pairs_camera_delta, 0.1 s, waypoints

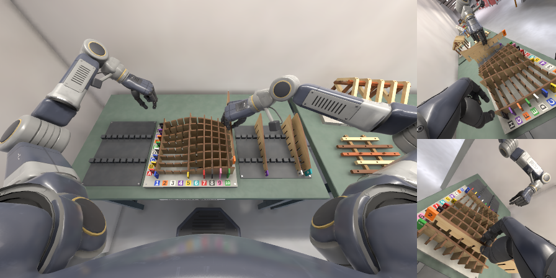R 92 -53 571, -4 38 92, -100 -2 -3, 1, tips 14 38 124, 23 53 126, 6 54 125, -10 42 56, -22 42 51. L -260 -145 615, 0 58 82, -100 0 0, 10, tips 15 -29 125, 15 -64 126, 6 -44 75, -10 -40 66, -22 -39 59. Base. Head 0 57. Camera 664, 0 -54 -84

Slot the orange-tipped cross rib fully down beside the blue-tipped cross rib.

R: position x=-78 y=+3 z=-2 rotation rx=-2.3 ry=+1.6 rz=-1.1 grip=-1 thumb thumb_x=+2 thumb_y=+20 thumb_z=-8 index index_x=-3 index_y=-11 index_z=-4 middle middle_x=+0 middle_y=-9 middle_z=-4 ring ring_x=+1 ring_y=+0 ring_z=+0 little little_x=+1 little_y=+0 little_z=+1 | L: position x=+0 y=+1 z=+0 grip=-1 thumb thumb_x=+0 thumb_y=+0 thumb_z=+0 index index_x=+1 index_y=+1 index_z=+0 middle middle_x=+0 middle_y=+0 middle_z=+0 ring ring_x=+0 ring_y=+0 ring_z=+0 little little_x=+0 little_y=+0 little_z=+0 | base forward=+0 left=+0 turn_left=+0.0 | head pan=-0.3 tilt=-0.3
